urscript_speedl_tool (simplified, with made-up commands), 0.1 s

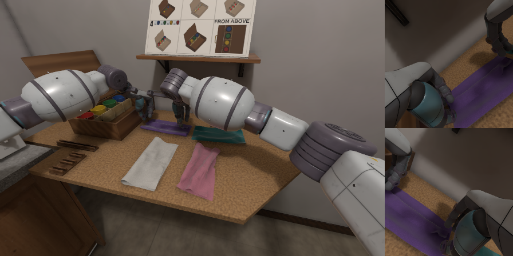R -49 357 649, 1 100 9, 21 -9 97, 29, tips 21 33 153, 30 83 154, 6 83 154. L -238 360 707, 1 100 3, -42 3 -91, 15, tips 22 -40 153, 30 -75 155, 6 -76 154. Base. Head 10 32. Camera 1327, 0 52 85, 100 0 0

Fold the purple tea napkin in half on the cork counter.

right: speedl(in_tool([0.010, 0.013, 0.021, -0.25, -0.03, 0.04]), a=5)
right: rq_move(191)
right: set_thumb([0.000, 0.000, 0.000])
right: set_index([0.000, 0.000, 0.000])
right: set_middle([0.000, 0.000, 0.000])
left: speedl(in_tool([0.007, 0.007, 0.033, -0.02, -0.04, 0.00]), a=5)
left: rq_move(232)
left: set_thumb([0.000, 0.000, 0.000])
left: set_index([0.000, 0.013, -0.003])
left: set_middle([-0.001, 0.013, -0.004])
set_base([0.000, 0.000, 0.00])
set_head([0.00, 0.00])
